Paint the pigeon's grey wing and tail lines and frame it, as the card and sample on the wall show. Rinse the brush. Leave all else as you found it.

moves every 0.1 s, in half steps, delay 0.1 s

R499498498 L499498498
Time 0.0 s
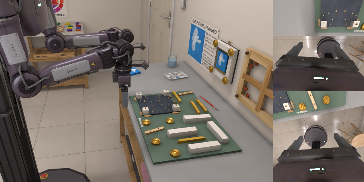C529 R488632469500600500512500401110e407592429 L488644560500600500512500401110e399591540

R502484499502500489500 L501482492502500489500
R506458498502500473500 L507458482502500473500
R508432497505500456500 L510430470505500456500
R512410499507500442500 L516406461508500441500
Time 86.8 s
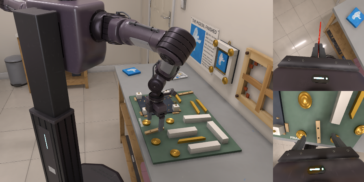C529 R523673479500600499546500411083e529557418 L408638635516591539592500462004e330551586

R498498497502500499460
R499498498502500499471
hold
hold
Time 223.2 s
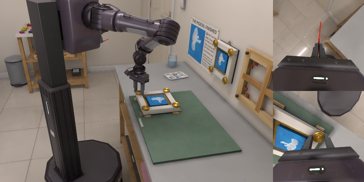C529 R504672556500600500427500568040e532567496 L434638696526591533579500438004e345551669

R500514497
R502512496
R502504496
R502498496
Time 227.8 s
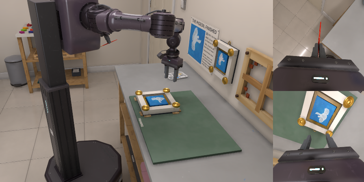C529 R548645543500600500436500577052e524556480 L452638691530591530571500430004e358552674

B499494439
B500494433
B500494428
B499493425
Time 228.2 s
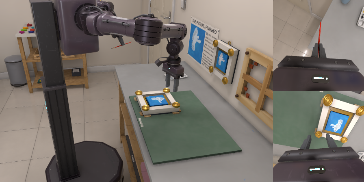C529 R544645510500600500455500589052e505556452 L483638676536591523553500415004e391552681

B499493423
B499493421
B499493421
B499493422
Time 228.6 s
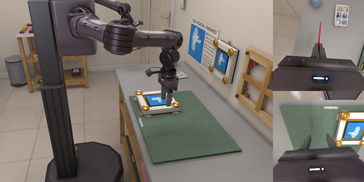C529 R533645481500600500474500597052e486556434 L509638655539591515534500406004e415552681

B500493424
B500493427
B500494432
B499494437
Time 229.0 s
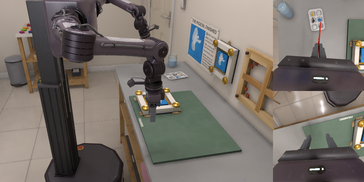C529 R512645450500600500500500600052e451556415 L534638624542591504509500400004e454551671

B499495443
B499496450
B500496458
B500497467
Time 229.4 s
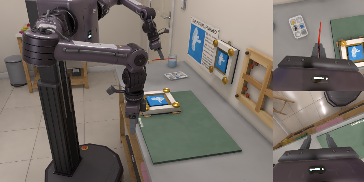C529 R495645433500600500516500599052e429556409 L544638602542591497493500400004e473551662

B500498476
B500499484
hold
hold
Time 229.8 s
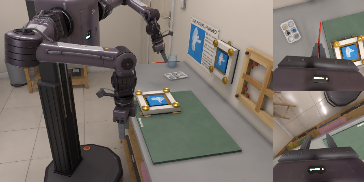C529 R489645429500600500521500598052e422556408 L547638595542591495488500401004e479551658

hold
hold
hold
hold
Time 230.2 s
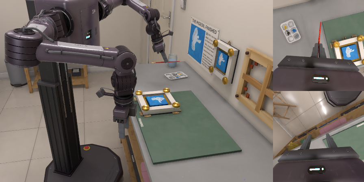C529 R490645429500600500521500598052e422556408 L547638595542591495488500401004e479552658

L508498531500496497500
L521500564500492493500e435626524
L529506596498486491500e418646514
L533510625500482490500e422608499
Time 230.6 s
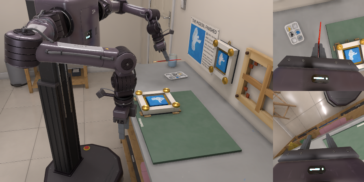C529 R490645429500600500521500598052e422556408 L551638604545589496492500400004e471566661

L539508633500482490500e436568495
L539506633502480489500e454546492
L541504632503480488500e467538490
L541506632503480488500e481526492
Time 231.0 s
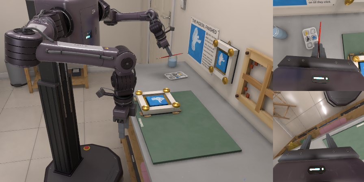C529 R490645429500600500521500598052e422556408 L561641637552585504508500400004e454587659

L541504632503480488500e492510496
L538504631503482488500e503498500
L540504630503482488500e512492503
L539504628503480488500e522488503
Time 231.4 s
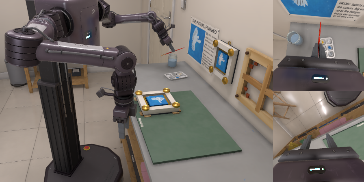C529 R490645429500600500521500598052e422556408 L568643662557581512520500402004e453589659

L539500626503480488500e530482503
L537500622505482486500e535478504
L529498598504486489500
L520496570504490492500
